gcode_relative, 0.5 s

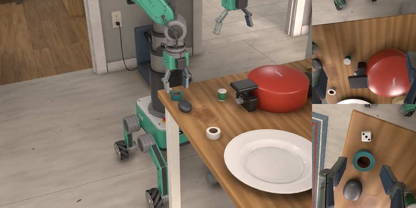R 466 -184 44, 0 0 -100, 1 100 0, 58. L 472 36 209, 0 0 -100, 0 100 0, 116. Camera 1589 -755 750, -78 34 -52, 43 90 -5

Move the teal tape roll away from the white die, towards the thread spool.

T1 G91 G1 X0.2 Y-0.2 Z-23.5
